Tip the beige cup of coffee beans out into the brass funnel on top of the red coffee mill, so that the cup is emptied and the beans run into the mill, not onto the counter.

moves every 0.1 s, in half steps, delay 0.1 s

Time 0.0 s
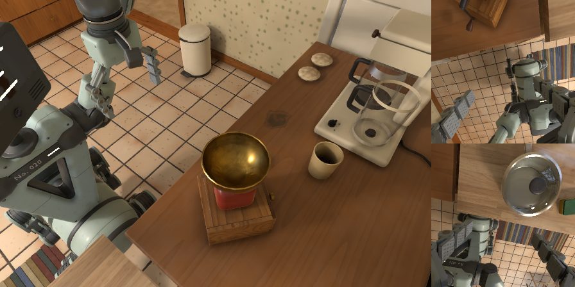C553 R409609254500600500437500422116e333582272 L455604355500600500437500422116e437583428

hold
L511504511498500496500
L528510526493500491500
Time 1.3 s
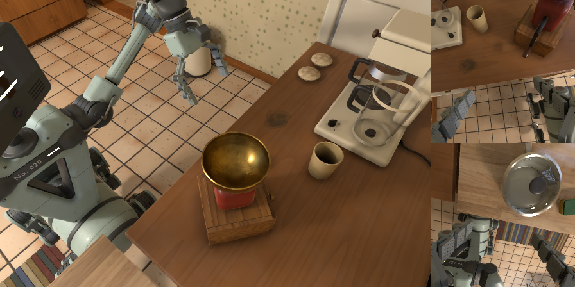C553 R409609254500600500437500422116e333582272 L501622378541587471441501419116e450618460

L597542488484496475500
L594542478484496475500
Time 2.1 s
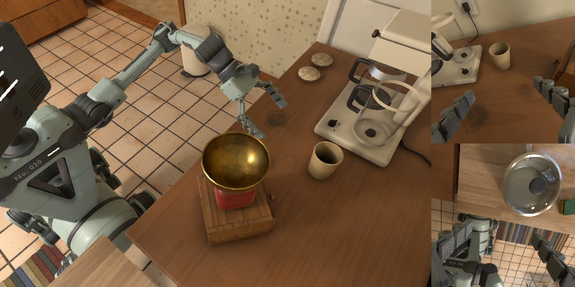C553 R409609254500600500437500422116e333582272 L540640362569557455445500416116e459634460

L552526451489500485500
L537520465
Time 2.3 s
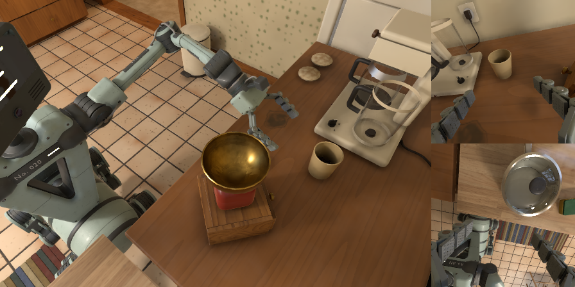C553 R409609254500600500437500422116e333582272 L546643357572551453445500416116e461632457

L520510478
L507504491
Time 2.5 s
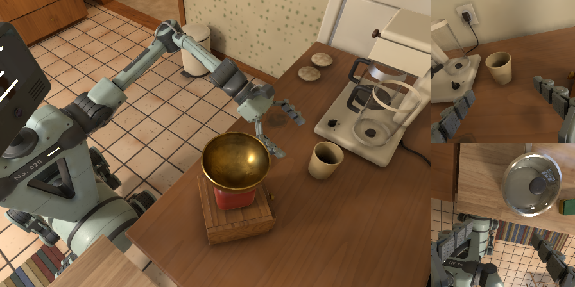C553 R409609254500600500437500422116e333582272 L549645355572551453445500416116e462630455

hold
hold
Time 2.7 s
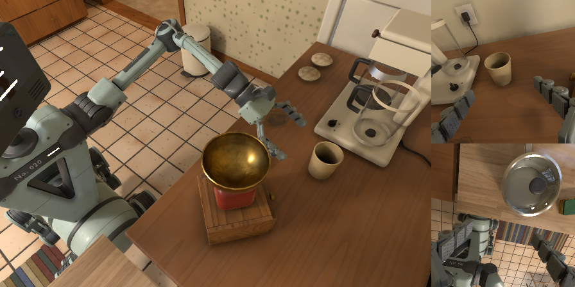C553 R409609254500600500437500422116e333582272 L549645354572550452445500416116e462630455

L502502498
L515510491
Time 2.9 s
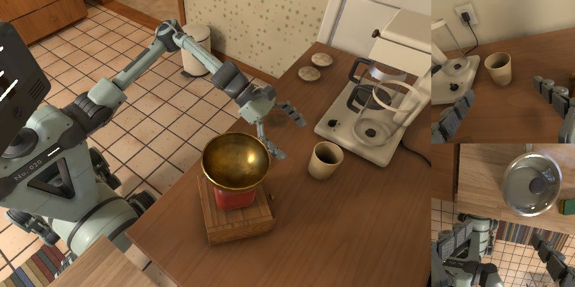C553 R409609254500600500437500422116e333582272 L549645354572550452445500416116e462630455

L531522483500500500489
L548530474
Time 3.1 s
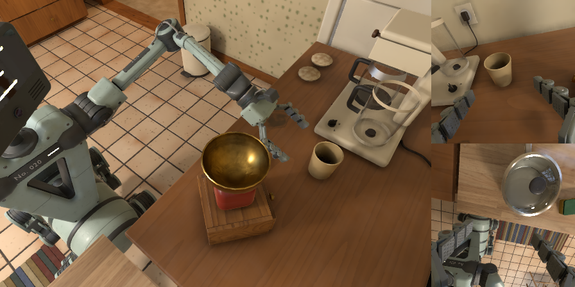C553 R409609254500600500437500422116e333582272 L552647352572550452445500416116e463628453

L561532467500500498484
L563528463
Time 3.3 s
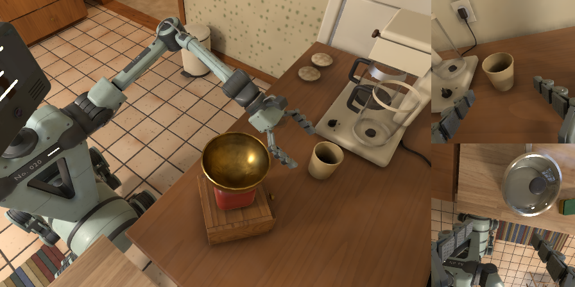C553 R409609254500600500437500422116e333582272 L559651349572550452445500416109e466624447

L555520465500500500460
L542508472500500500460
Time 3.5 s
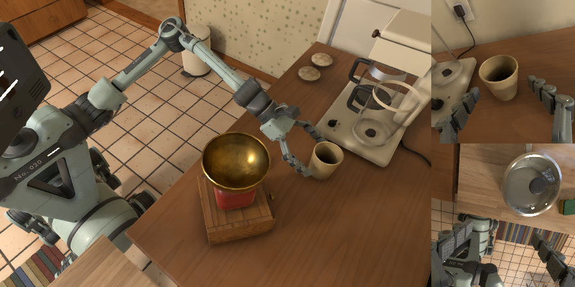C553 R409609254500600500437500422116e333582272 L566653345572550453445500416095e469621441

L529502482500500498460
L515500491500500498465
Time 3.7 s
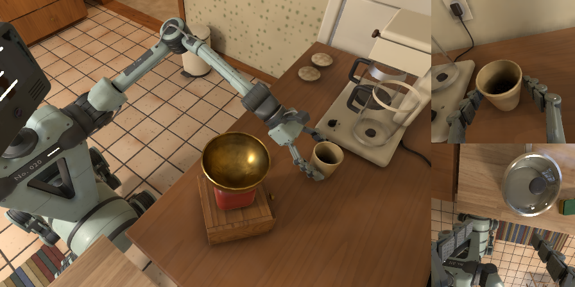C553 R409609254500600500437500422116e333582272 L569653343572550453445500416070e470620437

hold
hold
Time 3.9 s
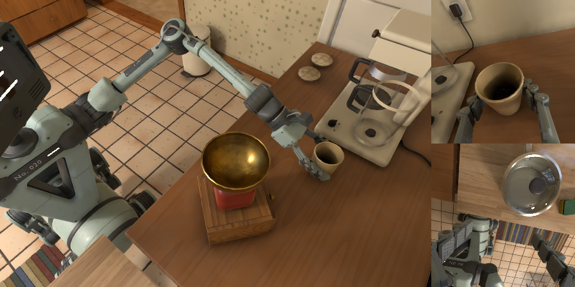C553 R409609254500600500437500422116e333582272 L570654342572550453445501416063e470619436

hold
L500498498
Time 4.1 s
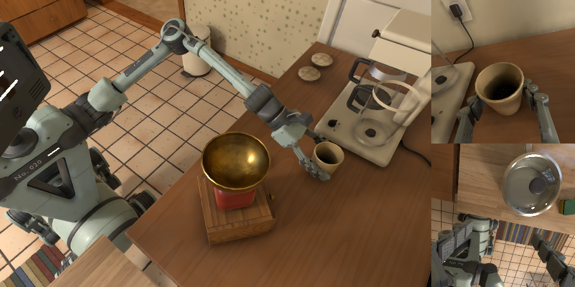C553 R409609254500600500437500422116e333582272 L570654343572550453445501416063e470619437

hold
L500488500
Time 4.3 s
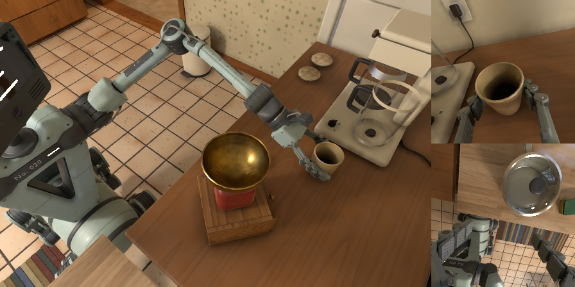C553 R409609254500600500437500422116e333582272 L570654342573550453445501416063e470619436

L500466500e498498500
L500440500e498492496
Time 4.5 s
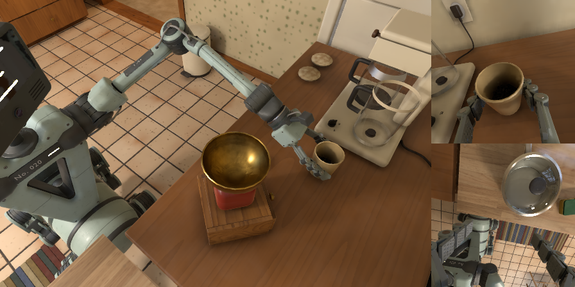C553 R409609254500600500437500422116e333582272 L570650342573550453445501416063e470619436

L500422500
L498408500
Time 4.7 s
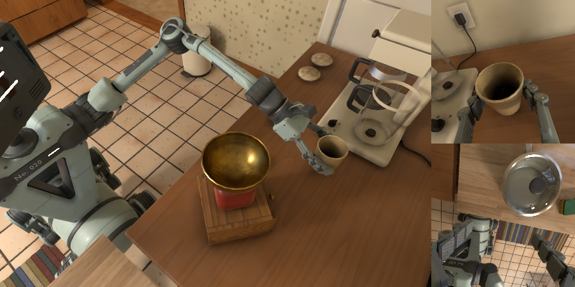C553 R409609254500600500437500422116e333582272 L570642342572550453445500417063e470617435

L498402500498498500500
L498398498
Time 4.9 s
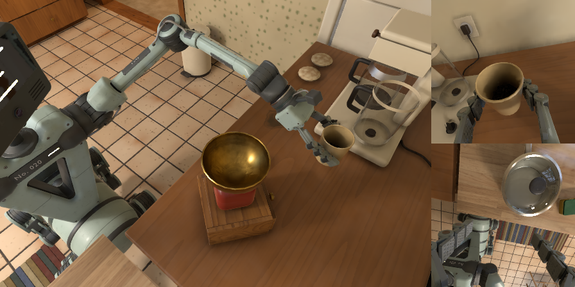C553 R409609254500600500437500422116e333582272 L569631342572550453445500416063e468614434

L496398496500498500500
L494398497
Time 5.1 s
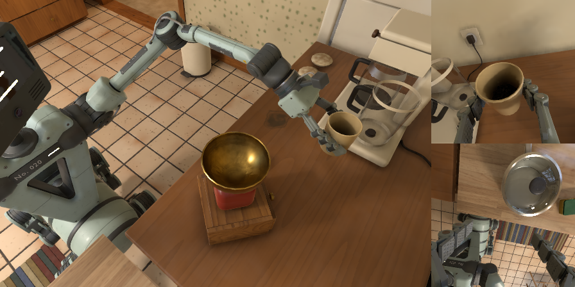C553 R409609254500600500437500422116e333582272 L569620342572550453446500416063e467610430

L490398495500498498500
L483402491500496498500e489468465
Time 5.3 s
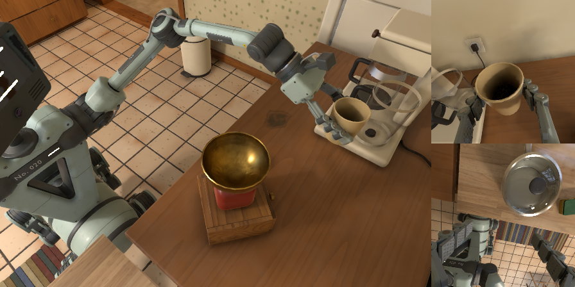C553 R409609254500600500437500422116e333582272 L568609342573550453446500416063e466606427

L475404488
L462412481498498502500
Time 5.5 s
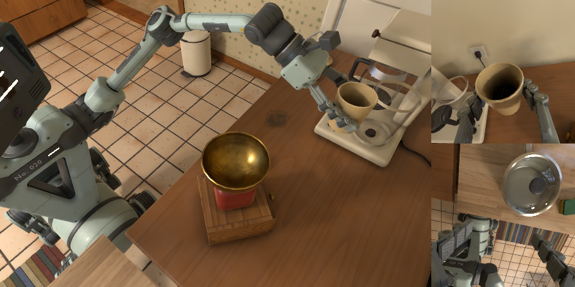C553 R409609254500600500437500422116e333582272 L565598340573550454447500415063e465602422

L446424472493498509500
L429442464489498515500e484476477
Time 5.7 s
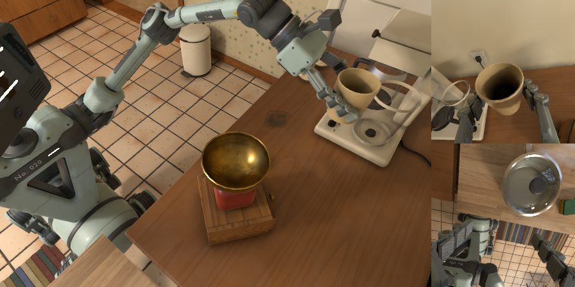C553 R409609254500600500437500422116e333582272 L559590337572551453448496415063e462598419

L420460459487498517500e491486487
L416476455486498519500
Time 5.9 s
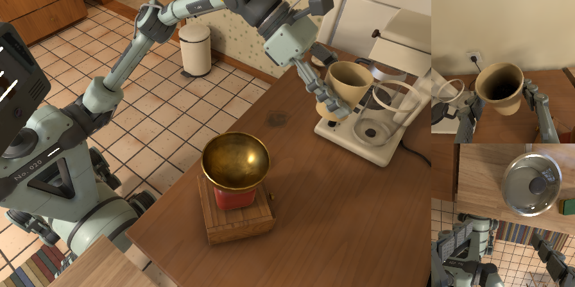C553 R409609254500600500437500422116e333582272 L550585333569554452449489415063e461596417

L412488453484500521500
L408498454486500521500
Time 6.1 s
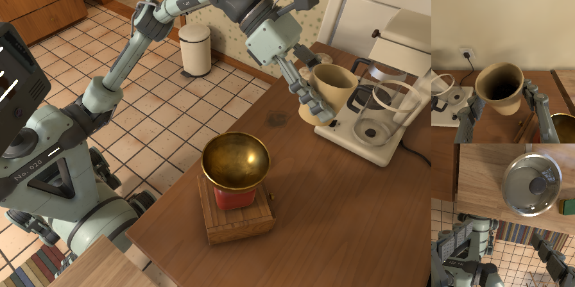C553 R409609254500600500437500422116e333582272 L541583327565556449451479415063e459594417

L408504456486500523500
L410506453486500523500
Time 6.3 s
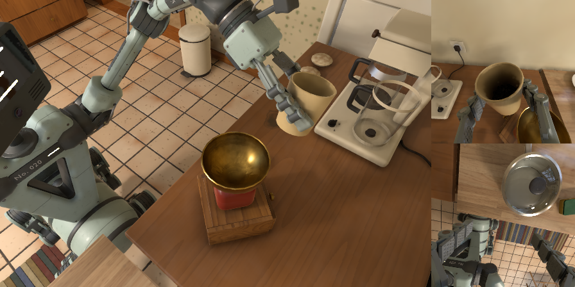C553 R409609254500600500437500422116e333582272 L530584322561558446453471417063e456592418

L412508453486500521500
L410510453486498521500e490492503
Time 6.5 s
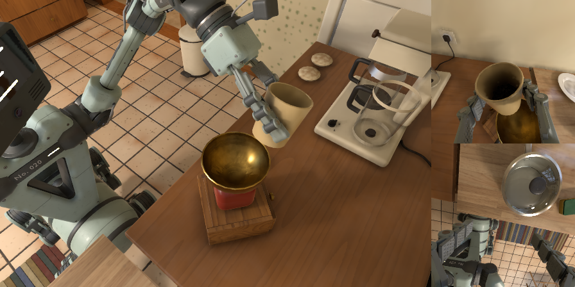C553 R409609254500600500437500422116e333582272 L521585317556560443456462418063e454591418

L410512455486500523500
L412514457486500523500
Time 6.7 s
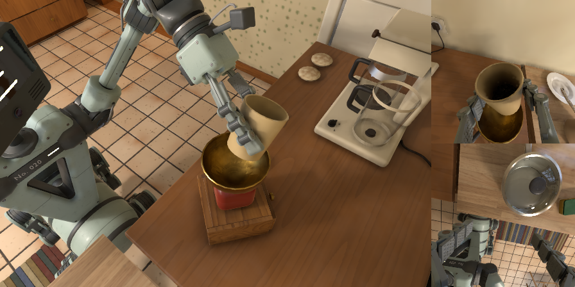C553 R409609254500600500437500422116e333582272 L511586312551561440461454420063e453590418

L416512459488500521500e504502496
L429510464489500517500e510506495
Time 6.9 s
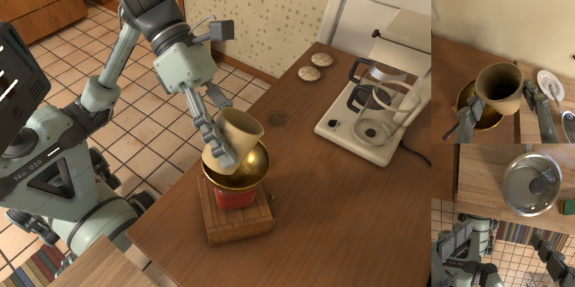C553 R409609254500600500437500422116e333582272 L501587307547562437465447423063e453590418

L452510474491500513500
L469506485495500508500
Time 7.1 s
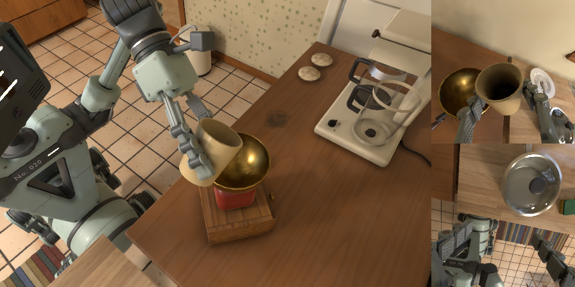C553 R409609254500600500437500422116e333582272 L495589304544562435468443424063e453590418

L485500493
hold
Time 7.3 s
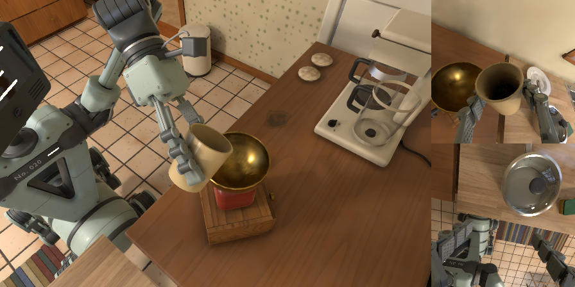C553 R409609254500600500437500422116e333582272 L493589303543562434469442425063e453589418

L502500502500502500500
hold
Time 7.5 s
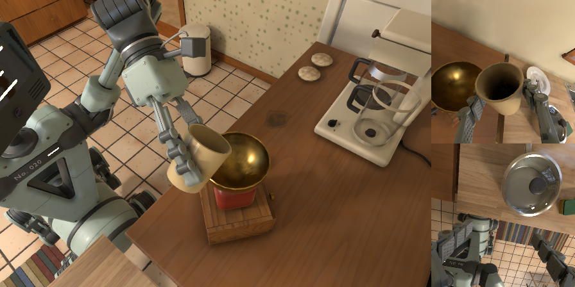C553 R409609254500600500437500422116e333582272 L493589303543562434468442425063e453590418

hold
hold
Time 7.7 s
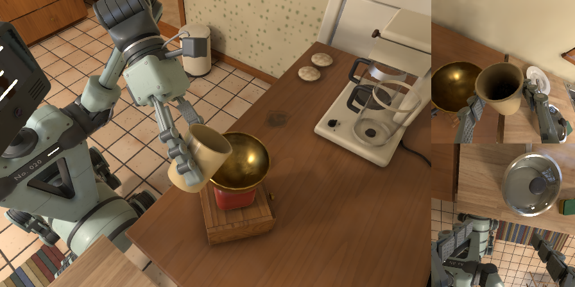C553 R409609254500600500437500422116e333582272 L493589303543562434468442425063e453590418

hold
hold
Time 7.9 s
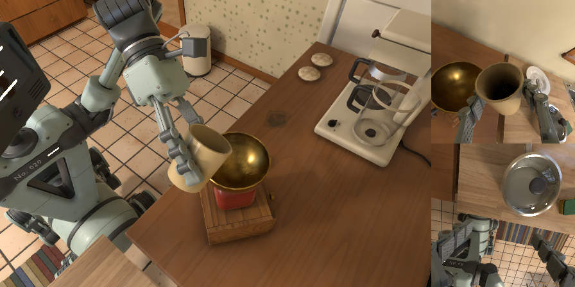C553 R409609254500600500437500422116e333582272 L493589303543562434468442425063e453590418

hold
L498496500493500509500
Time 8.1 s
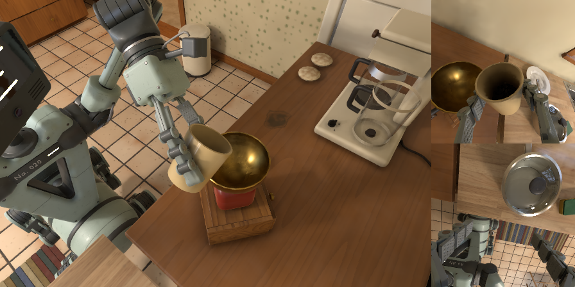C553 R409609254500600500437500422116e333582272 L493589303543562434468442425063e453590418

L498494498487500517500
L500494500484500523500
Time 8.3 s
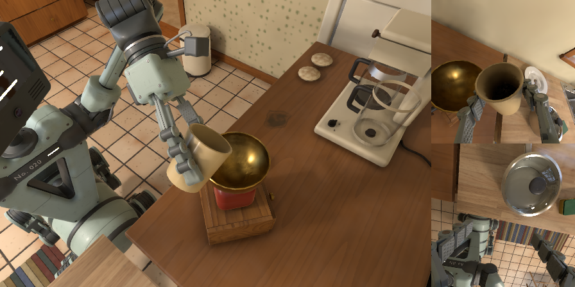C553 R409609254500600500437500422116e333582272 L493588303539561431472437428063e454591419

L498494500480500528500
L498494502478500530500
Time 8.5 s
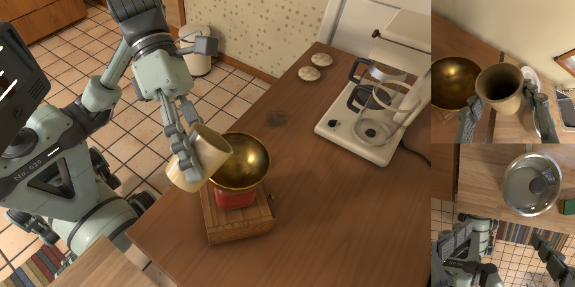C553 R409609254500600500437500422116e333582272 L493588303532560427479429433063e456593420

L498496504478500530500
L500498504478500530500
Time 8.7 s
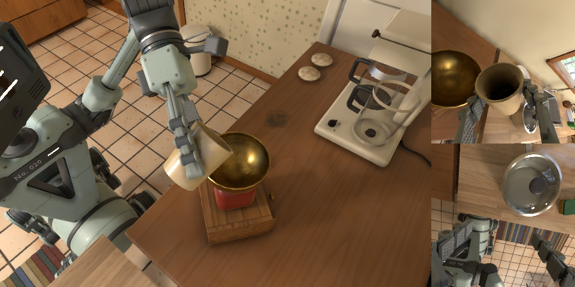C553 R409609254500600500437500422116e333582272 L493587303526557422488421439063e458595422

L500498504478500530500
L502496504478500530500
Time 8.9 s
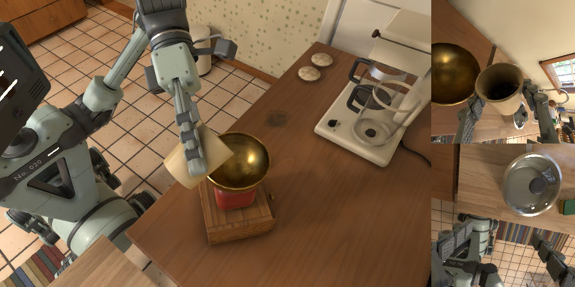C553 R409609254500600500437500422116e333582272 L493587303520552417498416446063e460598425

L504496504478500528500
L504496504478502528500
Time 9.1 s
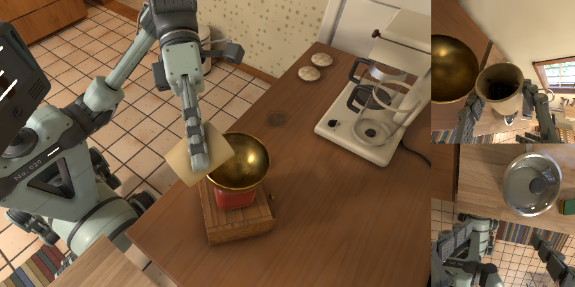C553 R409609254500600500437500422116e333582272 L494587304514547413507412453063e462602427

L504496506480502530500
L509498507480500530500e521536516
